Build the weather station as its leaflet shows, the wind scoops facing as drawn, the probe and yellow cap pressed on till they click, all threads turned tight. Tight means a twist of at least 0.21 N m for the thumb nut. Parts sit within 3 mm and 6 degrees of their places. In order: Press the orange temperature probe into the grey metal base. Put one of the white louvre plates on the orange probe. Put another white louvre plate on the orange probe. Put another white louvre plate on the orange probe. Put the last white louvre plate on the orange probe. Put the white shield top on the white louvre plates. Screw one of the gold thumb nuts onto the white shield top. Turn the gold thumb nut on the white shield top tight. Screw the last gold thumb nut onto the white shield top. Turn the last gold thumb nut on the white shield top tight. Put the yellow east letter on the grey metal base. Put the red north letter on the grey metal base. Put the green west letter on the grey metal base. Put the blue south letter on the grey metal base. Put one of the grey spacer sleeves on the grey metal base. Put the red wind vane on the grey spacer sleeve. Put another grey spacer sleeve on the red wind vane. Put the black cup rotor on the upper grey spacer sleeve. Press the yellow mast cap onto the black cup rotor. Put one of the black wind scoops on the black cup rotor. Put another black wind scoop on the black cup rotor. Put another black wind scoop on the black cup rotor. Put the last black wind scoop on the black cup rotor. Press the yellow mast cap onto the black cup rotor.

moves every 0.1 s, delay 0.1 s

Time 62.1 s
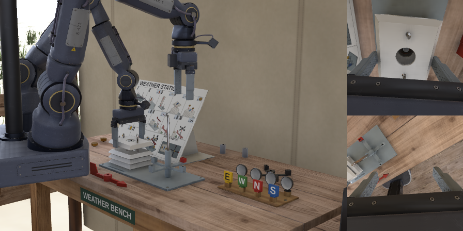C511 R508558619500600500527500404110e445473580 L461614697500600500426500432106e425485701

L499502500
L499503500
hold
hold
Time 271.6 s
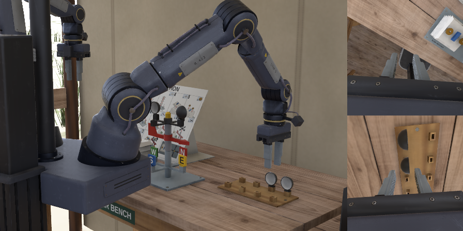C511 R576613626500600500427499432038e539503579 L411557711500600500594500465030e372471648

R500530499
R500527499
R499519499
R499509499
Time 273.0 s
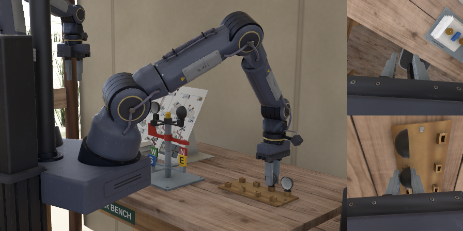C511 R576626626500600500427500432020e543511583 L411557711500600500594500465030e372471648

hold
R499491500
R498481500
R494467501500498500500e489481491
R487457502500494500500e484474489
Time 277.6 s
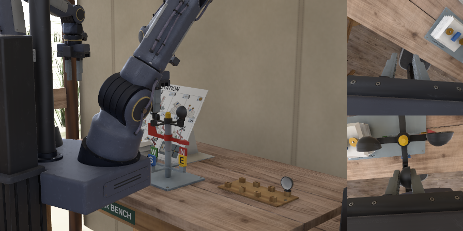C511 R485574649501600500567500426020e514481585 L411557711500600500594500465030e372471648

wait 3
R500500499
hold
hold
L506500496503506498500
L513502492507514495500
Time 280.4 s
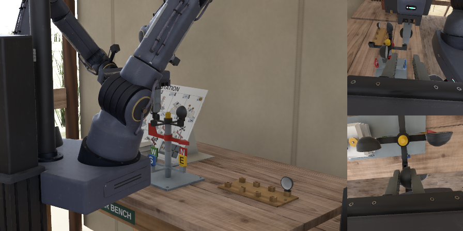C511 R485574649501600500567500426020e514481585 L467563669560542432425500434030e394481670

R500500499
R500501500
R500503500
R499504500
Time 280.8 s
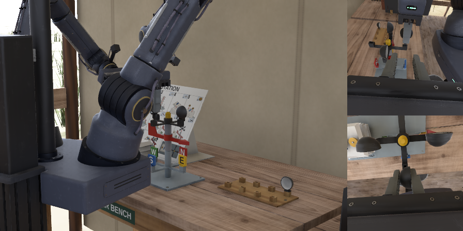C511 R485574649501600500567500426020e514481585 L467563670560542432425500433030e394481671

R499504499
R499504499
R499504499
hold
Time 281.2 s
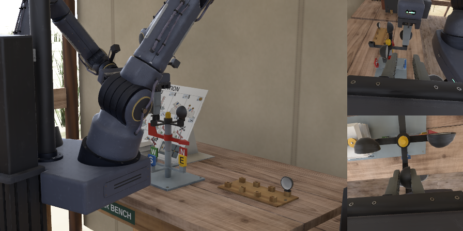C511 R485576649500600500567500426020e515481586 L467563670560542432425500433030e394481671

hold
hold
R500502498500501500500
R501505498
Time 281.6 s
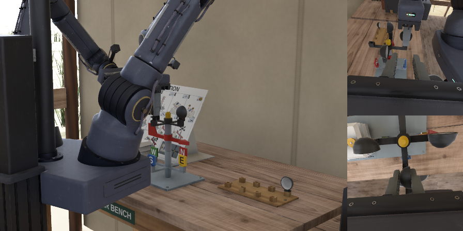C511 R485577649501600500567500426020e515481587 L467563670560542432425500433030e394481671

R501506498500500500500
R500505498500499500500
R500503498
R500501499500499500500
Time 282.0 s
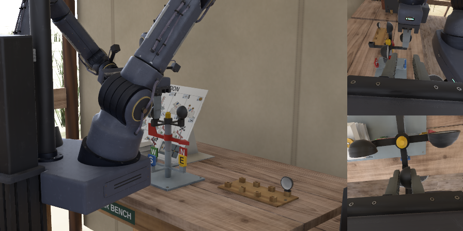C511 R485580649500600500567500426020e515482587 L467563670560542432425500433030e394481671

hold
hold
hold
R500499499500500500518
hold
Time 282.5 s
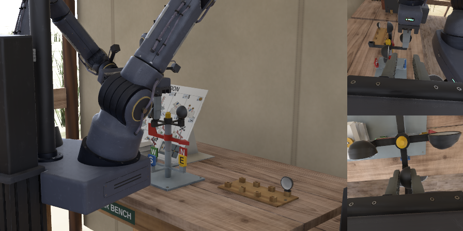C511 R485580649500600500568500427020e516482588 L467563670560542432425500433030e394481671

hold
hold
R499500499
hold
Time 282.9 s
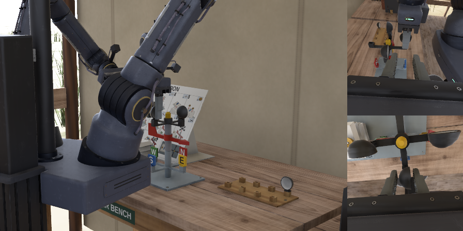C511 R485580649500600500568500427037e516482587 L467563670560542432425500433030e394481671

R499498499
R499490499
R500480499
R502465498501499500500e495493481
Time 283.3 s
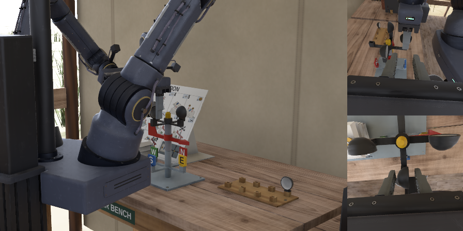C511 R485578649500600500568500427038e515482587 L467563670560542432425500433030e394481671

R509458496500496500500e493492474
R530471489500486500500e494494469
R552492482500476500500e497497467
R565504477500472500500e500499470
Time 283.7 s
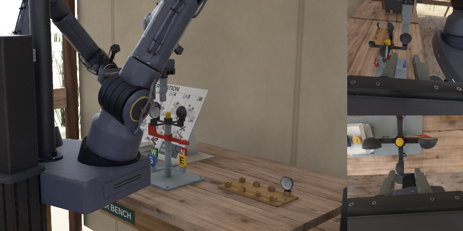C511 R490565647500600500574500433038e512479576 L467563670560542432425500433030e394481671

R567508476500470500500e501501476
R566511477500470500500
R564515478500471499500
R565520478500470499500
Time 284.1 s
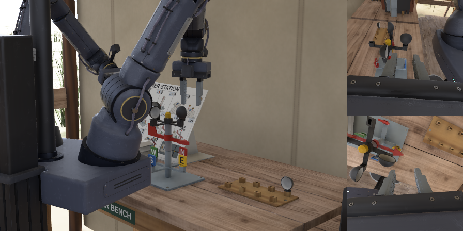C511 R517567638499600501595501468038e513479565 L467563670560542432425500433030e394481671

R562524478499471499500
R561529479500472499500
R559531480500473499500e531525495
R558534480500473499500
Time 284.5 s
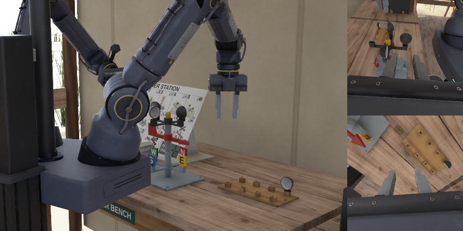C511 R544577629499600500600501508038e520484563 L467563670560542432425500433030e394481671

R557537480500474499500
R556540481500474499500
R553540483500475499500
R550541484500477499500
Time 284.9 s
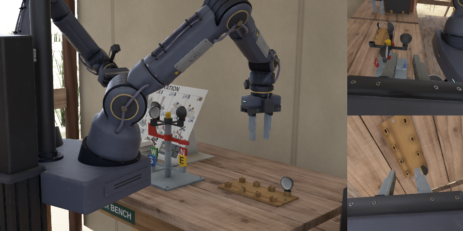C511 R568592621499600500590500544038e534497561 L467563669560542432425500433030e394481671

R544539486500480499500e527542497
R528532491500486499500
R512523496500493499500
R502512500
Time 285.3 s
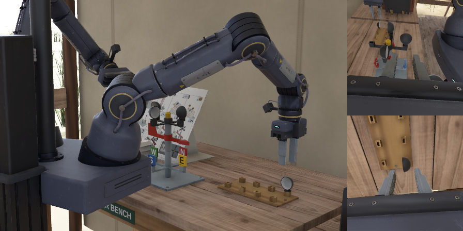C511 R586608615499600500575501567038e544513559 L467563669560542432425500433030e394481671

hold
hold
hold
hold
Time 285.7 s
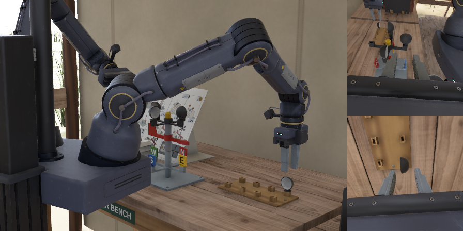C511 R587612615500600500573500568038e545515560 L467563669560542432425500433030e394481671

hold
R498498501
hold
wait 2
R498507500
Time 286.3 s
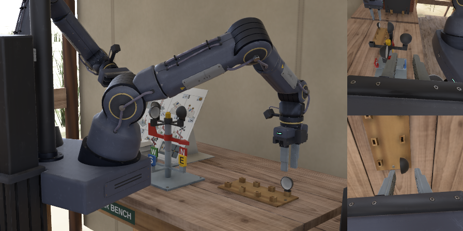C511 R587611615500600500573500568038e545515560 L467563669560542432425500433030e394481671

R498516500
R498525500
R499529500
R499527500
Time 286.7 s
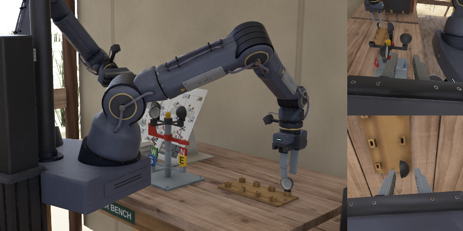C511 R586618616500600500573500568038e547518561 L467563669560542432425500433030e394481671

R499520500
R499510499
R499502499
hold
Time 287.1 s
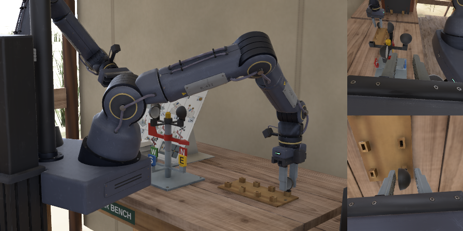C511 R586627616500600500573500568038e549523562 L467563669560542432425500433030e394481671

hold
hold
R499498500500500500462
hold
R499499500
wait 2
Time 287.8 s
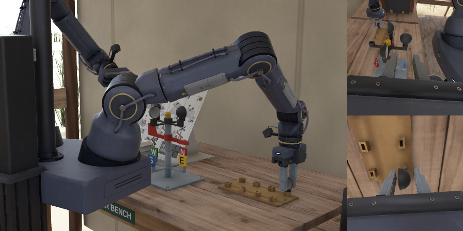C511 R586626616500600500573500568028e549523562 L467563669560542432425500433030e394481671

hold
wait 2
R499490500
R497480501500501500500
R490469505500505500500
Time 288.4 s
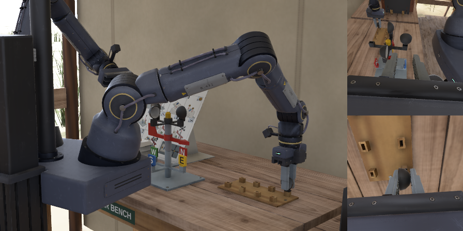C511 R586626616500600500573500568020e549522562 L467563669560542432425500433030e394481671

R481464512500510500500e489476500
R466462522500518500500
R455466530500525500500
R448467534500529500500
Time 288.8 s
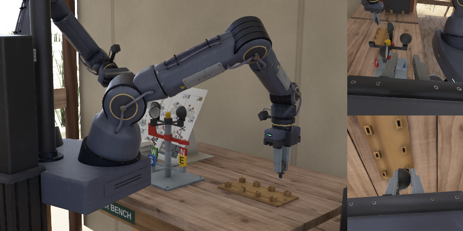C511 R579612620500600500582500557020e544512563 L467563669560542432425500433030e394481671

R448468534500529500500
R447468534500530501500
R448468534500530501500e483479519
R449468534500530501500e484482518
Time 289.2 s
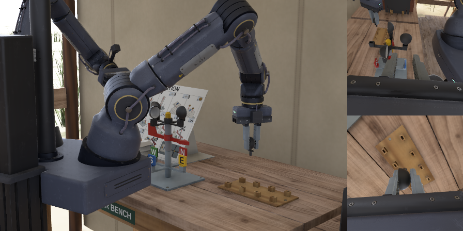C511 R558599635501600500598500519020e536499571 L467563670560542432425500433030e394481671

R448467534500530500500e483483520
R448468534500529500500
R447467535501530500500
R448467534501530501500
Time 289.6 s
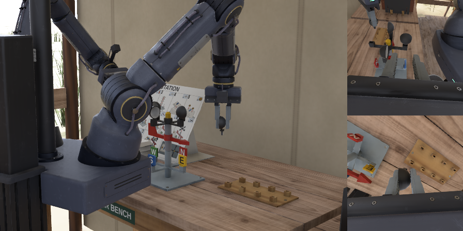C511 R537586649500600500597499477020e529491579 L467563670560542432425500433030e394481671

R448467534500530501500
R450472533500529500500
R455479530500526500500e488498527
R470493520500518500500e495503521
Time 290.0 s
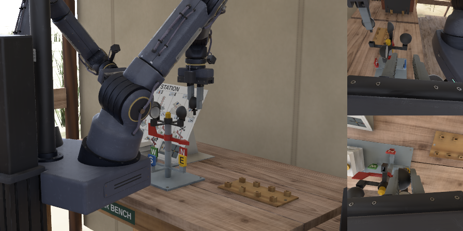C511 R516573663500600500580500440020e521487590 L467563670560542432425500433030e394481671

R486508509500509501500
R496510502
R498505499501501500500
R499500499
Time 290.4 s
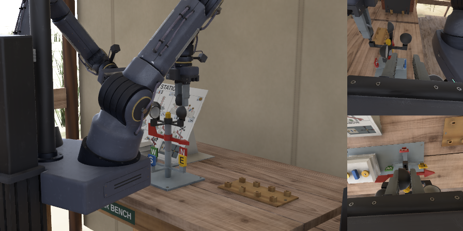C511 R508573669499600499568500427020e520488596 L467563670560542432425500433030e394481671

hold
hold
hold
R500499499
R501500498
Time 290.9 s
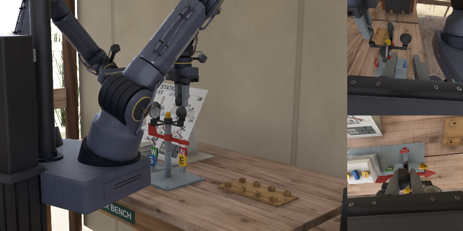C511 R507574669500600500568500426020e520488596 L467563670560542432425500433030e394481671

hold
hold
hold
R500502499500502500500
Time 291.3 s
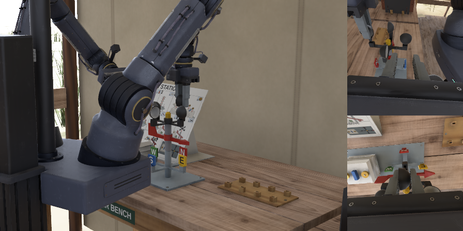C511 R508574669500600500568500426020e520488596 L467563670560542432425500433030e394481671

R500506498500503500500
R500508498
R500507499500501500500
R500504499
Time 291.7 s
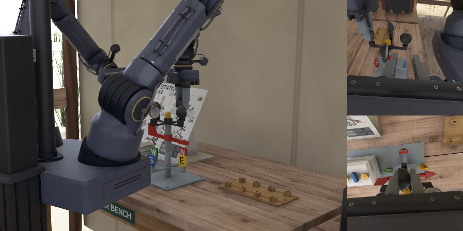C511 R508576668500600500566500425020e520488596 L467563670560542432425500433030e394481671

hold
hold
hold
R499502499500499500500
R498505500
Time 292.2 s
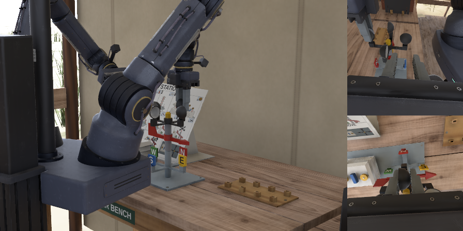C511 R508577668500600500565500424020e520488596 L467563670560542432425500433030e394481671

R498507500500498500500
R498506500500497500500
R499503500
hold
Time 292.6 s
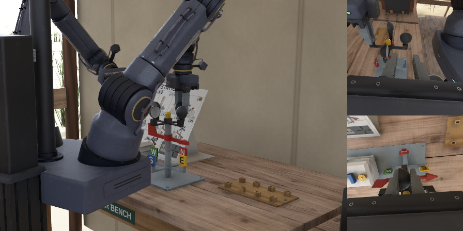C511 R508580669500600500568500427020e521489598 L467563670560542432425500433030e394481671

hold
R499499499500500500513
hold
hold
hold
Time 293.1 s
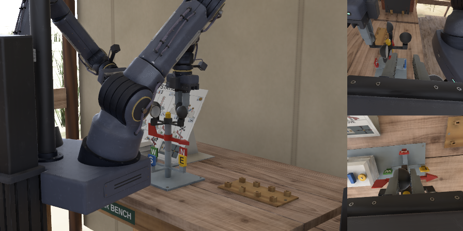C511 R508580669500600500568500427020e521489598 L467563670560542432425500433030e394481671

hold
hold
R500498499 L498499500
R500491499 L494499504502494503500
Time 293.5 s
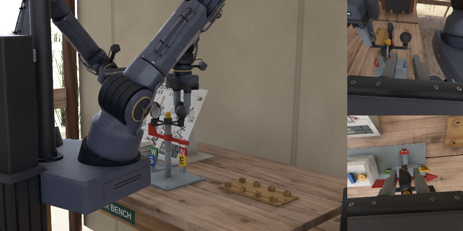C511 R508580669500600499568500427033e521489598 L467563670560542432425500433030e394481671

R500482499 L489499510505486506500
R499467499 L479498519508475512500
R496458496 L471498528510466517500
R483466485 L465497532509461520500
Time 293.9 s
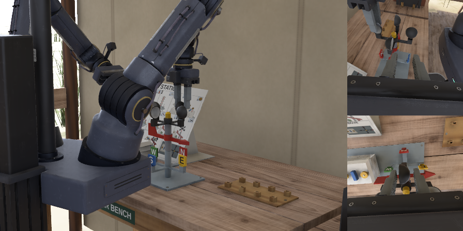C511 R508573669500600500568500427033e519487596 L462563674568552448440498420030e386476663

R471482475 L463497532508460521500
R473494476 L466497529505464520500
R483497484 L469497526502467519500
R490499491500500500500e499498493 L471498524499469518500
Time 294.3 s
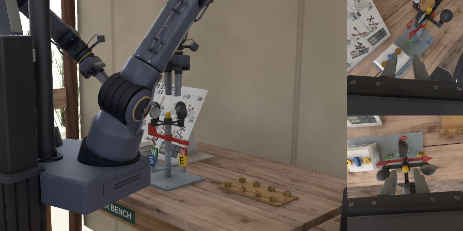C511 R499563661500600500568500427033e514481588 L448562687566575492491498400030e367472645

R494499495 L470497522497470517500
L467496522496468517500
L465496522493466518500
R500500499 L461496523489462519500
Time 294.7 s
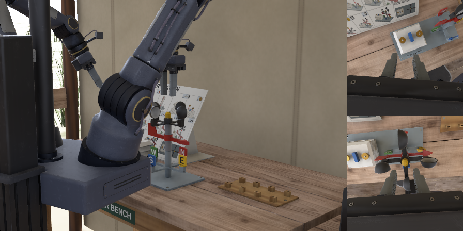C511 R496563659500600500568500427033e513481586 L435561697544589514534497406030e359473640

L457495524486459519500
L457495523484458517500
L462495519484463514500
L472496513487472510500
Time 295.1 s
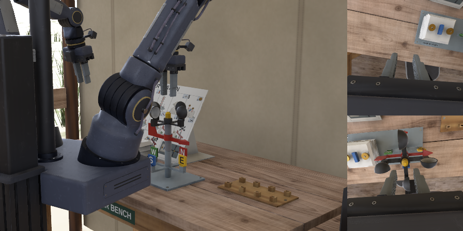C511 R496563659500600500568500427033e513481586 L419559707512599512580497440030e365472644

L483497507492483506500
L492498502497492503500
hold
L500500498500500500500
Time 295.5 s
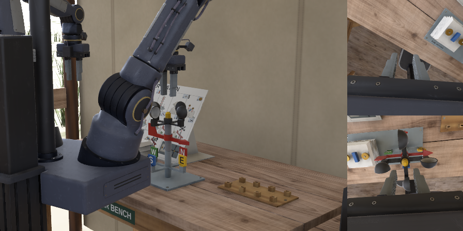C511 R496563659500600500568500427033e513481586 L410557711500600500594500465030e371472648

hold
hold
R500499499500500500497 L500499499
hold
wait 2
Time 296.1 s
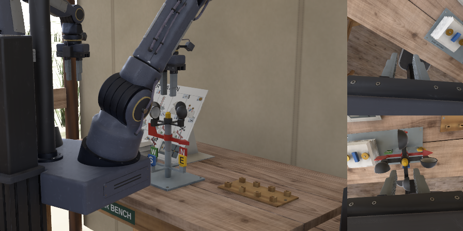C511 R496563659500600500568500427030e513481586 L411557711500600500594500465030e371472648

R499502499
R499508499
R499515499
R500522499
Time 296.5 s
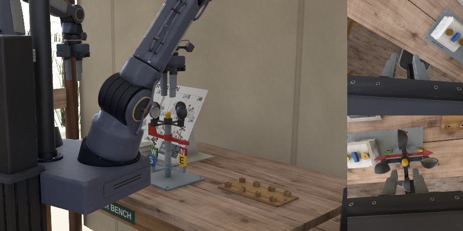C511 R496564659500600500568500427030e514481586 L411557711500600500594500465030e371472648

R500528499
R500529498
R499524498
R500517499
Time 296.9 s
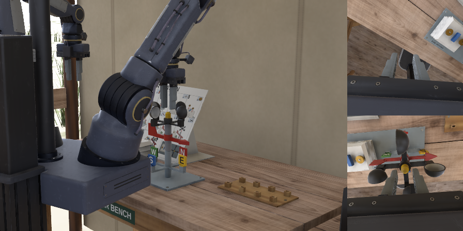C511 R496575659500600499568500427030e516483590 L411557711500600500594500465030e371472648

R499511499
R499505499
R500501499
hold
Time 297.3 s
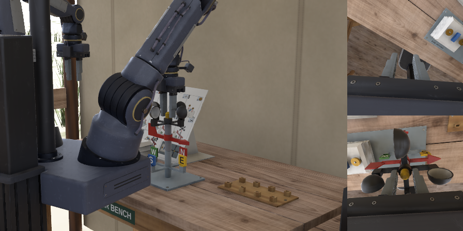C511 R496581659500600500568500427030e517484593 L411557711500600500594500465030e371472648

hold
R500499499501500500470
hold
hold
hold
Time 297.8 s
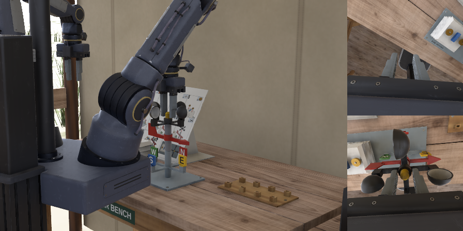C511 R496580659500600500568500427030e517484592 L411557711500600500594500465030e371472648

hold
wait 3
R500498499
R500497499
R500497499500500500500
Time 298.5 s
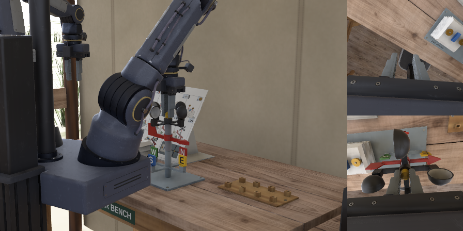C511 R496580659500600500568500427017e517484592 L411558711500600500594500465030e371472648

hold
hold
R500497499500500500513
hold
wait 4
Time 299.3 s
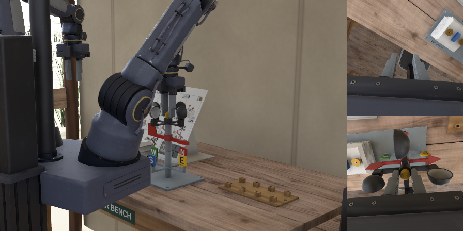C511 R496580659500600500568500427030e516484592 L411557711500600500594500465030e371472648

R499496499
R499490499
R500477498
R500464498
